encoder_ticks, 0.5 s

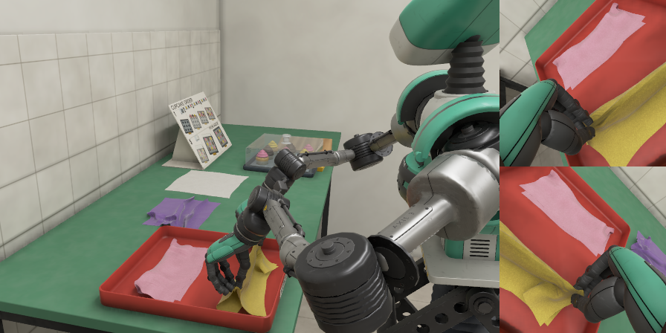R joints 46 43 -61 118 32 -79 57, 450 -93 61, -11 1 -99, 99 12 -10, 0, tips 16 31 123, 21 43 123, 4 43 123, -12 47 122, -28 88 110. L joints 64 51 -81 119 38 -71 67, 450 107 61, -10 -2 -99, -99 12 10, 0, tips 17 -31 123, 21 -45 124, 5 -42 123, -12 -47 122, -28 -49 110. Torso joints 278. Base. Camera 216 901 585, 23 -93 -30, -97 -25 2
2573,2542,1359,3390,2408,1144,2696,0,16,31,123,21,43,123,4,43,123,-12,47,122,-28,88,110,2782,2623,1130,3400,2482,1240,2810,0,17,-31,123,21,-45,124,5,-42,123,-12,-47,122,-28,-49,110,278,0,0,2048

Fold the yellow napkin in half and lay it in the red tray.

2593,2494,1360,3275,2451,1167,2641,0,20,62,109,18,27,114,5,36,119,-13,47,122,-27,88,110,2785,2572,1135,3283,2545,1268,2744,0,19,-67,106,18,-27,114,5,-36,119,-12,-47,122,-28,-49,110,278,0,0,2048
